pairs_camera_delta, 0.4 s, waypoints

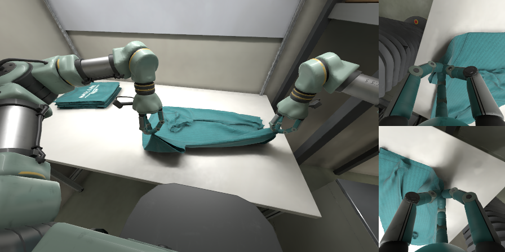R 365 15 522, 0 71 70, -36 66 -67, 1, tips 0 -10 144, 8 4 143, -7 3 142. L -143 19 478, -4 84 54, -70 -41 59, 0, tips 0 7 142, 7 0 142, -4 -3 143. Base. Camera 501, 0 -72 -70

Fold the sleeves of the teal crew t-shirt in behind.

R: position x=+4 y=-31 z=+19 rotation rx=+0.2 ry=+0.1 rz=-0.1 grip=+22 thumb thumb_x=+0 thumb_y=+23 thumb_z=-16 index index_x=-28 index_y=-16 index_z=-25 middle middle_x=+28 middle_y=-15 middle_z=-24 | L: position x=+6 y=-41 z=+8 rotation rx=+0.2 ry=+0.0 rz=+0.1 grip=+26 thumb thumb_x=+0 thumb_y=-20 thumb_z=-14 index index_x=-28 index_y=+12 index_z=-23 middle middle_x=+27 middle_y=+16 middle_z=-26 | base forward=+0 left=+0 turn_left=+0.0
